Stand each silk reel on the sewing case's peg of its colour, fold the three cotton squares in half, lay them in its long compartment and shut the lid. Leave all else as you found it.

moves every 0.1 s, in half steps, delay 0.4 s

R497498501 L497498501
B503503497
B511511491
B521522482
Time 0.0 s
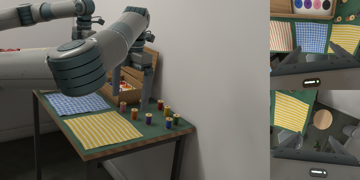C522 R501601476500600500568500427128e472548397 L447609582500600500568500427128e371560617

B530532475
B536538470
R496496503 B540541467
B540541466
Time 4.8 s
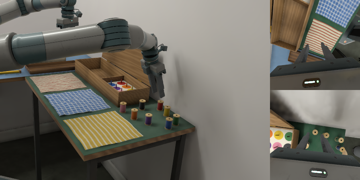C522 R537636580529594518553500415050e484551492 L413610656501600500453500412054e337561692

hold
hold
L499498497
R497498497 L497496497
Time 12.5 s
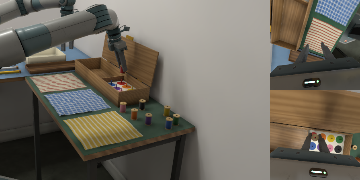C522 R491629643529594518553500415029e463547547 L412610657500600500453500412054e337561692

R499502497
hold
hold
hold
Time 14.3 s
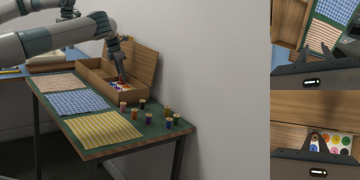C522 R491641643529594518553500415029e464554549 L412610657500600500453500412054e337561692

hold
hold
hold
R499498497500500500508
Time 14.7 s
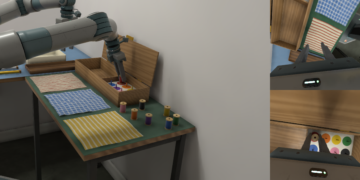C522 R492642643529594518553500415029e464554549 L412610657500600500453500412054e337561692

hold
hold
hold
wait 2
R499496497
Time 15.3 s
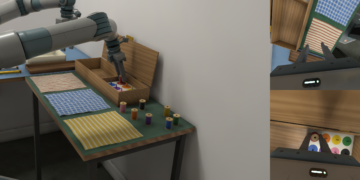C522 R491642643529594518553500415037e464555549 L412610657500600500453500412054e337561692

R497492497
R496484494
R492474493
R489464490
R487460489
R487460489
R490468492
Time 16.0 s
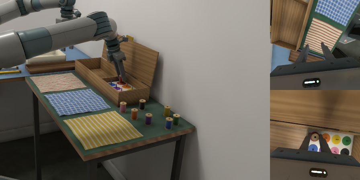C522 R491640643529594518553500415037e464553548 L412610657500600500453500412054e337561692

R494476494
R496486494
hold
R499496497
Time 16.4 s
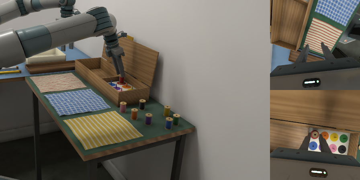C522 R489634641529594518553500415037e464548547 L412610657500600500453500412054e337561692

hold
hold
R499494491
R501488485501500498503
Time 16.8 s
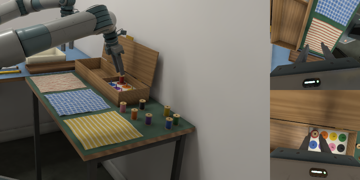C522 R488632641529594518553500415037e464547546 L412610657500600500453500412054e337561692

R503480474
R507474464
R508472448
R511478434
R513486417e529474432
R513494405499500502503e531474422
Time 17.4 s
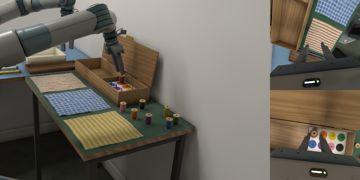C522 R489630638530594518553500415040e465544542 L412610657500600500453500412054e337561692

R515498395
R517500389
R518500385
R518500385
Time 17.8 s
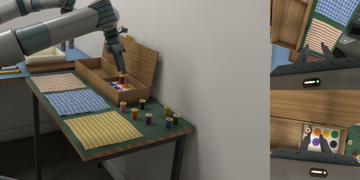C522 R491627626530594518553500415040e471539530 L412610657500600500453500412054e337561692

R518500385
R518498385e515492399
R518500385e512494398
R518500385500500500503e508498396
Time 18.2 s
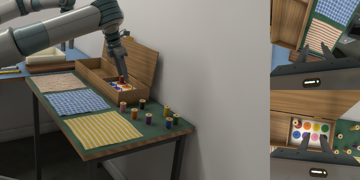C522 R494627607529594518553500415043e476536511 L412610657500600500453500412054e337561692

R518500387e506504396
R518500387e501508396
R518500392
R516502397e498524401
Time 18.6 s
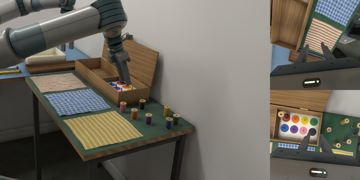C522 R498627586529594518553500415043e478534491 L412610657500600500453500412054e337561692

R513502411e497526416
R512506426e497528433
R513516441e500538447
R516530455e506550460
